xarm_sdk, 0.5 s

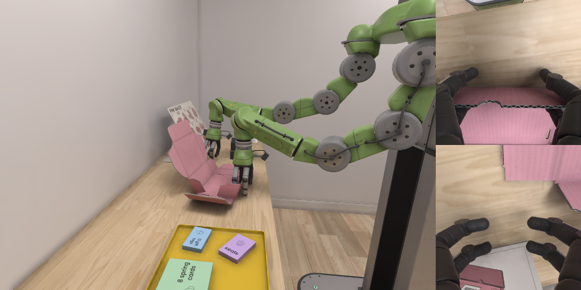R 670 -273 26, 13 11 -98, 17 98 14, 47, tips 18 -31 131, 18 32 131, -18 32 131, -18 -31 130. L 503 22 18, -2 0 -100, 18 98 0, 84, tips 19 50 147, 18 -50 146, -18 -49 146, -18 51 146. Base. Camera 500 915 418, 11 -96 -26, -99 -11 1
right.set_servo_cartesian([670.1, -272.7, 26.1, 172.2, 6.2, 169.4])
right.set_gripper_position(315)
right.move_thumb(18.2, -31.1, 131.1)
right.move_index(18.4, 31.6, 130.8)
right.move_middle(-18.4, 31.9, 130.7)
right.move_ring(-18.4, -31.4, 130.2)
left.set_servo_cartesian([503.3, 21.8, 17.5, -179.9, -1.3, 169.6])
left.set_gripper_position(564)
left.move_thumb(18.6, 50.0, 146.7)
left.move_index(18.4, -49.7, 146.5)
left.move_middle(-18.4, -49.3, 146.3)
left.move_ring(-18.4, 50.9, 146.3)
base.move(0.0, 0.0, 0.0)

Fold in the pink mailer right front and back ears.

right.set_servo_cartesian([682.3, -244.1, 19.2, 172.2, 6.1, 169.9])
right.set_gripper_position(316)
right.move_thumb(18.0, -30.7, 130.2)
right.move_index(18.4, 31.3, 130.6)
right.move_middle(-18.4, 31.6, 130.6)
right.move_ring(-18.4, -30.8, 130.3)
left.set_servo_cartesian([501.6, 23.7, 2.6, -180.2, -12.4, 169.7])
left.set_gripper_position(567)
left.move_thumb(18.8, 50.0, 146.7)
left.move_index(18.4, -49.7, 146.4)
left.move_middle(-18.4, -53.3, 148.5)
left.move_ring(-18.4, 46.8, 149.3)
base.move(-0.1, -0.1, 0.0)
